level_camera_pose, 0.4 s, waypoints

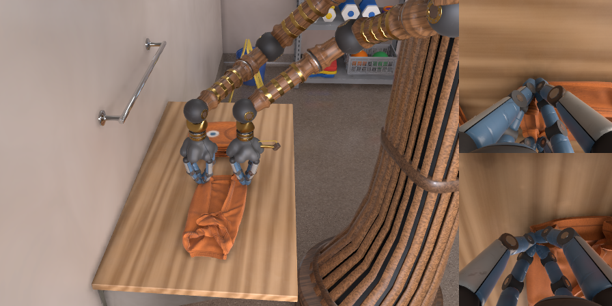R -135 1058 1356, 0 100 0, 65 0 -76, 0, tips 0 -8 180, 13 -3 177, -1 12 178, -9 2 181. L 27 1055 1343, 0 100 0, 64 0 -77, 6, tips 0 10 183, 9 -2 183, 1 -16 180, -10 0 183. Base. Camera 1080, -2 57 82, 100 3 0
R466765589500600500565500424000t500500500i500500500m500500500r500500500 L507764586500600500564500423006t500500500i500500500m500500500r500500500 B500500500

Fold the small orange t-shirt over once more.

R466765589500600500564500424000t500527481i469503477m501466475r537498470 L507765586500600500564500423000t500466479i456501468m499536475r539500467
